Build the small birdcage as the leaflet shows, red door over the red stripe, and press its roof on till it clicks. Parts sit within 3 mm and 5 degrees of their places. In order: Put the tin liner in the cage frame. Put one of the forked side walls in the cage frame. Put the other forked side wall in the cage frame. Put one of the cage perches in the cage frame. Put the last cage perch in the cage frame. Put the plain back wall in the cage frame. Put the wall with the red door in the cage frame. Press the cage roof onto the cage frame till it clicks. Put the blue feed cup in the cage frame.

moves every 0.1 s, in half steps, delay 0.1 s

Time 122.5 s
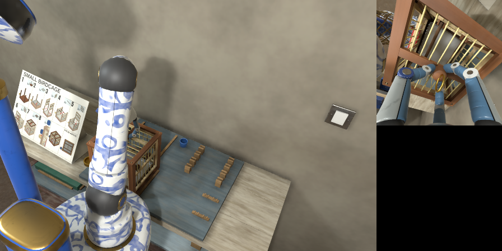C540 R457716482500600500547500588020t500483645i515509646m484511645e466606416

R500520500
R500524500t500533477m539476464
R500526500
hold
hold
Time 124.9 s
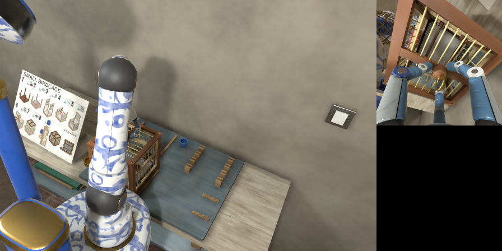C540 R457716482500600500547500588037t500474646i522513646m477514646e466606416

hold
hold
R500482500t500505500i496497500m505497500
R500460500i492495501
R500442500t500505500
R501432502498498501500t500505500i496498500m505497500
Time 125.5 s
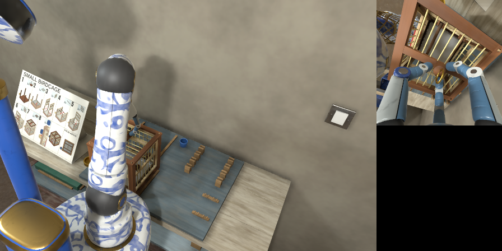C540 R457710482500600500547500588030t500477647i520511647m479512647e466605413

R512428514498490501500t500503500m502499500
R528432528497482502500t500508497i489494495m511494496
R549452550496472500500t500502500i499499500m502499500e532512535
R566476566494466501500t500506498i493496497m508495497
R570502570494462501500t500512495i487492492m514492492
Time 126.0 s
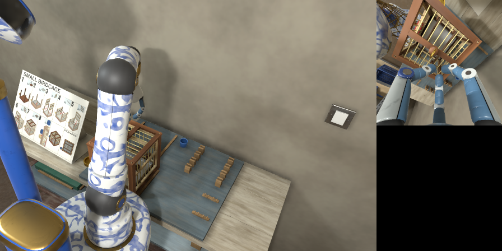C540 R464695489499600498533502594015t500483646i512507645m487508645e467605412

R567520565496460500500t500498501i503502501m498501501
R562532559496460500500
R557540555496462500500
R552548551497462499500
R548550548496460498500i502501501
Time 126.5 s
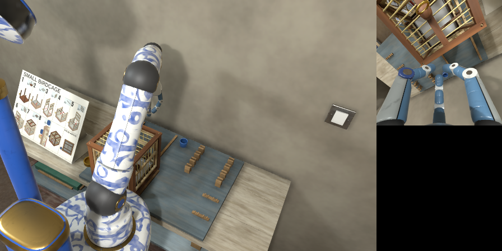C540 R481701505498600492499508600018t500482646i514508646m486508646e479615430

R546552545496460498500
R544554544496462498500
R542556541496462498500
R539558540496460498500
R539560540496460498500
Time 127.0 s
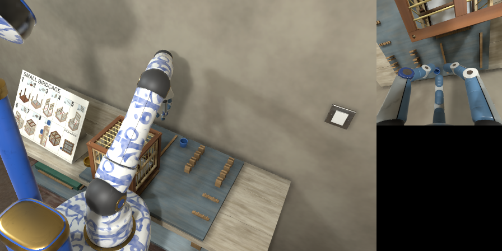C540 R492715516503599488465512593019t500482647i515509646m485509646e486628444

R541562539498460497500
R541564539498462497500
R539566540497462495500
R537570541497460495500
R536576539497460495500
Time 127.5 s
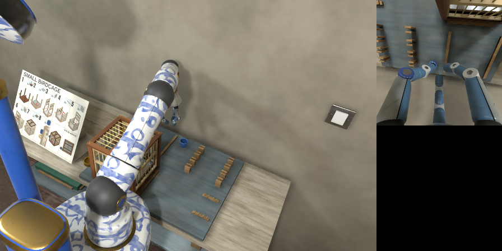C540 R503730526509599486436516575019t500482647i515509646m485509646e490645455

R538582538499460494500
R537584536499462494500
R531580530500468496500
R522574522500474496500
R514558513500480496500
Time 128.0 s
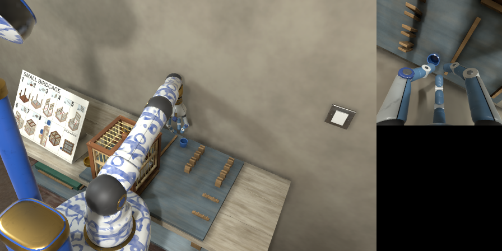C540 R512751534516598488416520551019t500482647i515509646m485509646e489666464

R508540507501486497500
R504520502
hold
hold
R500500500
hold
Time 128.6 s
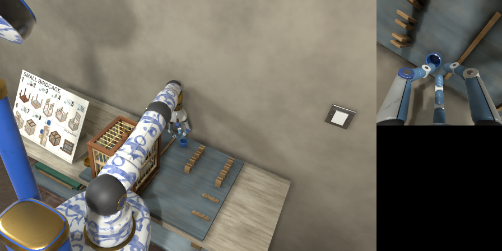C540 R514758536519598489413521544019t500482647i515509646m485509646e489673466

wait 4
R500512500
R503526501
R504536500
R503534498
R502526499
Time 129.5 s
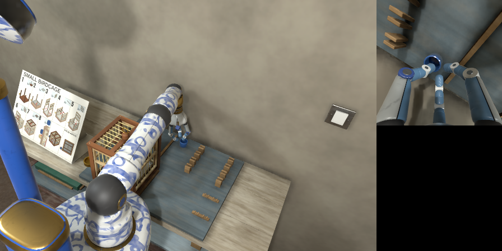C540 R514763535518598489413521544019t500482647i515509646m485509646e488677466

R500516500
R500508500
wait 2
Rt500503500i498499500m502499500
Rt500505500i496498500m504498500
Rt500505500
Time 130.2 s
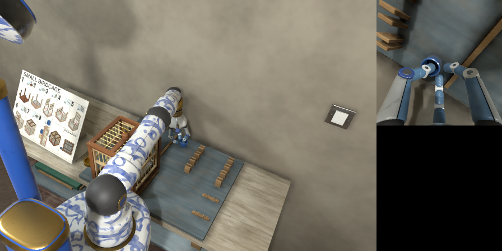C540 R514766535519598489413521544019t500482647i515509647m485508646e488679466

Rt500505500i496497500m504498500
Rt500505500i496497500m504498500
Rt500505500i496497500m504498500
Rt500505500i495498500m504498500
Rt500500499i500500499m504497500
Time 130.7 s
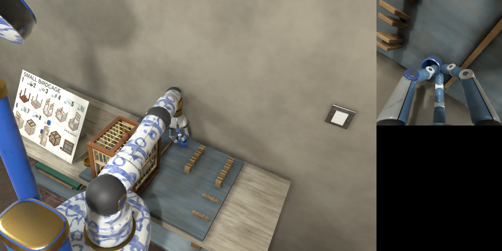C540 R514766535519598489413521544006t500490647i510506647m491506647e488679466

Rt500503498i495497497m504497498
Rt500508496i491494494m508495494
Rt500511494i488492493m510494492
Rt500509496i493494496m507495495
hold
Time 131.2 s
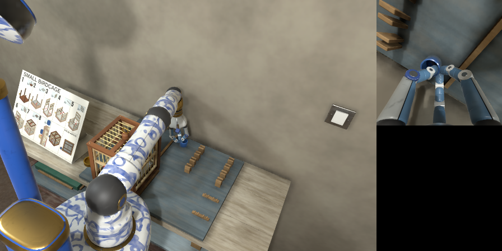C540 R514766535518598489413521544001t500491647i507505646m493505646e488679466

hold
R500484500i494494496
R497464499
R486438492
R471420486
